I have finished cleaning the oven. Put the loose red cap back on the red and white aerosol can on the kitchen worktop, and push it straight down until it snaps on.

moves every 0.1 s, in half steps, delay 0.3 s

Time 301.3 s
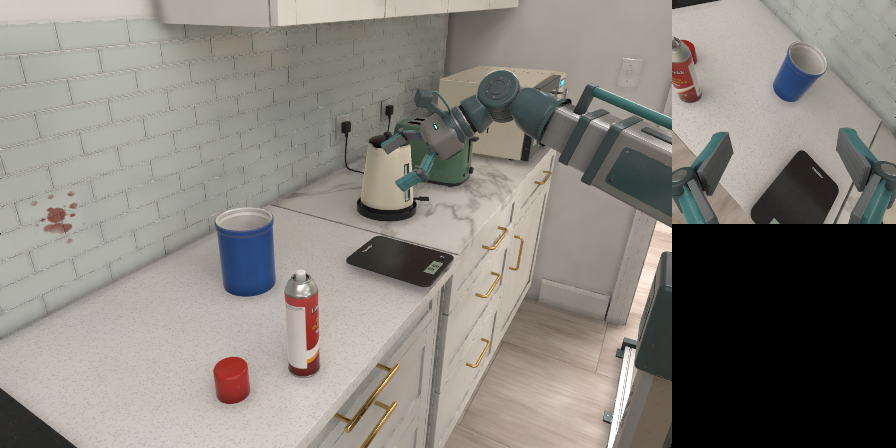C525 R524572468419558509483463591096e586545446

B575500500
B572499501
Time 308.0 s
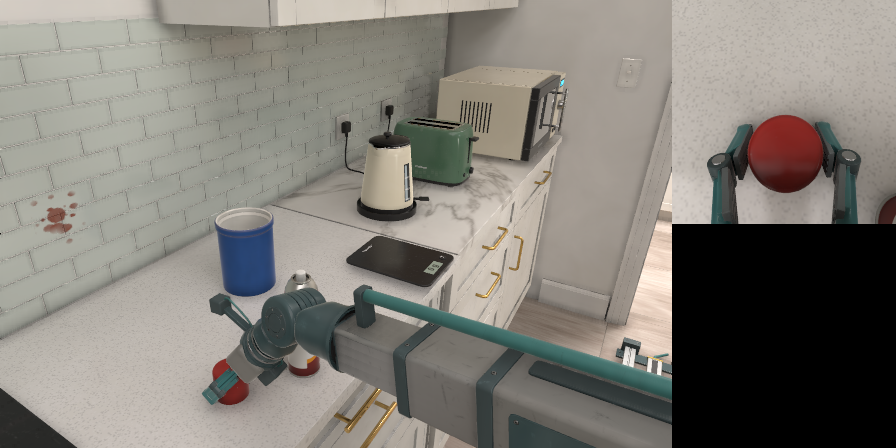C525 R455642407445578531549500587056e505593373

R500490500500500500490
R499474498500500500490
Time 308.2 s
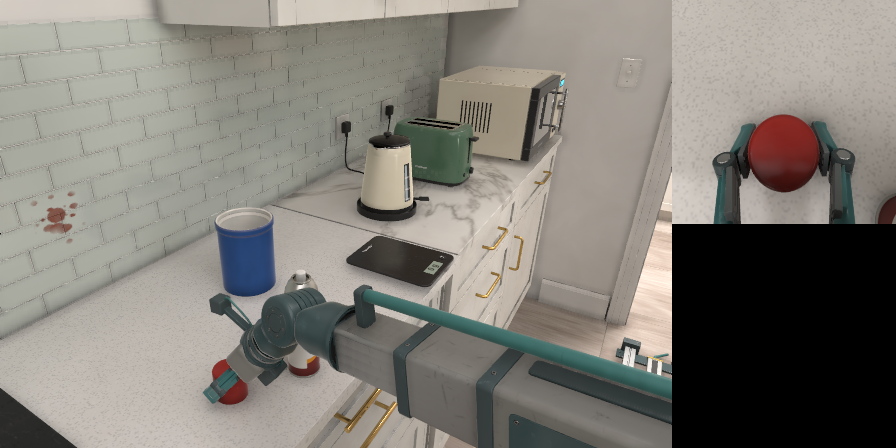C525 R455642407445578531549500587052e505593373

R500448497500500500490
R502424493
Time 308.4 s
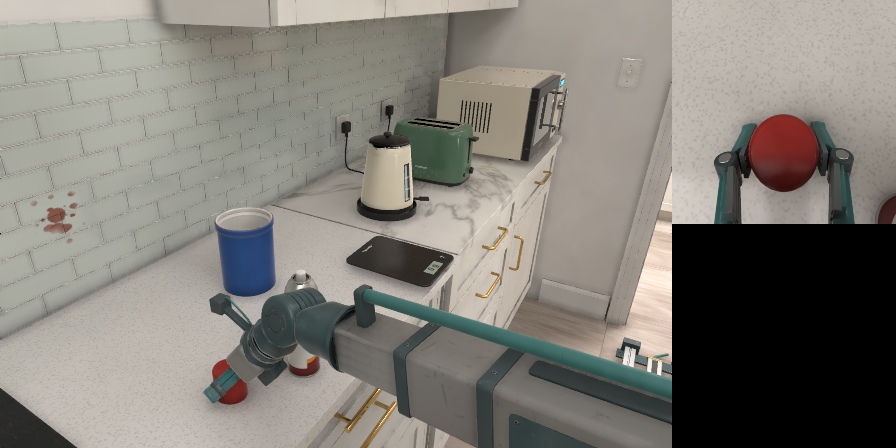C525 R455642407445578531549500587051e505593373

R504402489
R507388484
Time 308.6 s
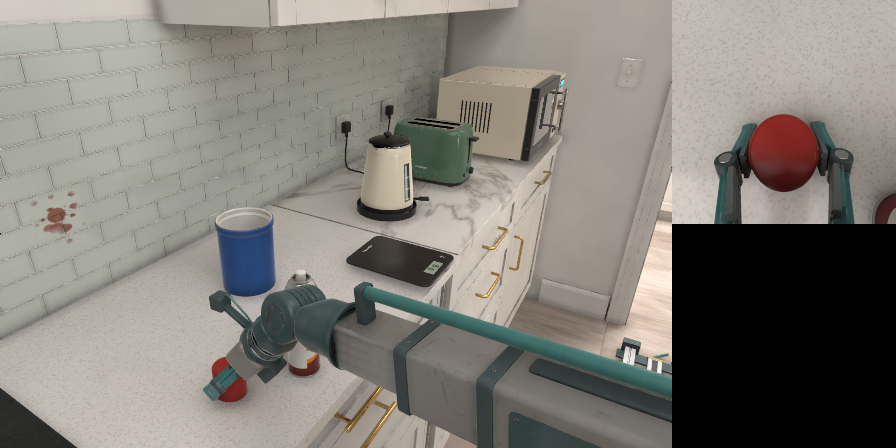C525 R455639407445578531549500587051e505592373

R510380478
R512378474500498500500
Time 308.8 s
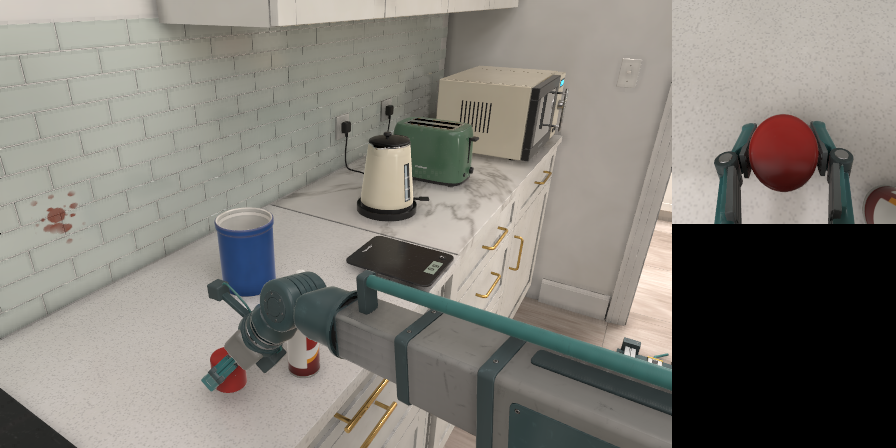C525 R455635407445578531549500587051e505588372

R514380467
R516382463
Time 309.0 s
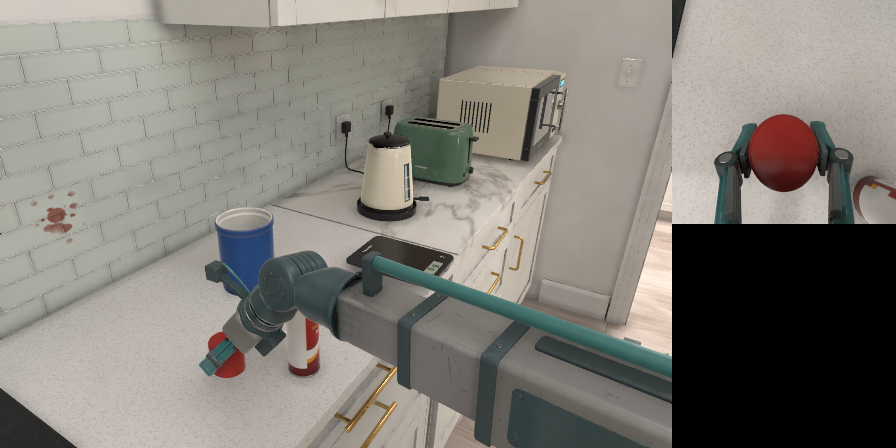C525 R456624405445578531549500587051e505581371

R520388462
R521398463
